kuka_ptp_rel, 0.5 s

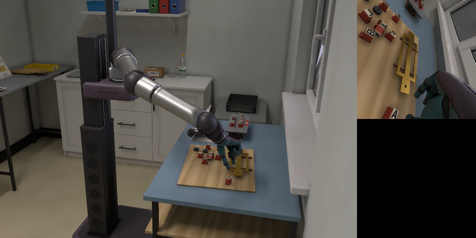R joints 60 96 72 39 -36 63 -115, 642 -332 89, 32 -10 -94, 33 94 1, 20, tips 15 22 124, 15 71 125, 7 43 74, -10 40 66, -22 39 60. Torso joints 846. Base. Camera 750 -1660 750, -22 91 -34, 97 24 1

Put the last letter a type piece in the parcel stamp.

PTP_REL {A1 -2.18, A2 2.43, A3 -0.12, A4 -6.19, A5 0.79, A6 2.56, A7 -4.46}
GRIP(20.0)
